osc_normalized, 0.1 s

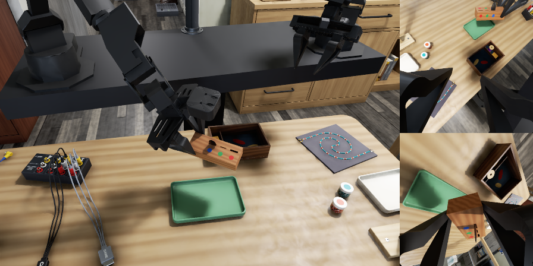R 445 -140 126, 5 48 -88, -74 61 29, 43. L 360 146 232, 32 -41 -85, -85 -53 -6, 45. Camera 840 -241 507, -73 20 -65, 25 97 1

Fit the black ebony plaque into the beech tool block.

[0.049, -0.022, -0.030, -0.022, -0.053, 0.096, -0.01, -0.015, 0.051, -0.003, 0.019, -0.015, 0.005, -0.36]
